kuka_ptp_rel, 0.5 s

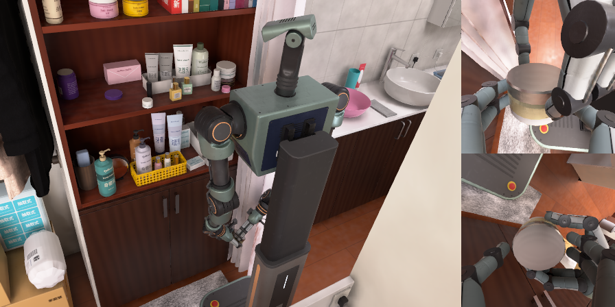R joints -14 -8 51 -135 48 22, 189 -14 710, 0 63 -77, -53 65 54, 77, tips 0 -48 145, 12 46 146, -12 47 147. L joints -10 -8 39 53 -41 -45, 187 12 689, 5 -63 -77, -100 -4 -3, 65, tips 0 39 145, 12 -43 147, -12 -43 146. Torso joints 926. Camera -773 709 2120, 67 -43 -61, -48 -87 8

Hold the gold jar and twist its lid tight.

R: PTP_REL {A1 -0.07, A2 -0.06, A3 0.34, A4 -0.60, A5 0.38, A6 -36.03}
R: GRIP(77.3)
L: GRIP(50.2)
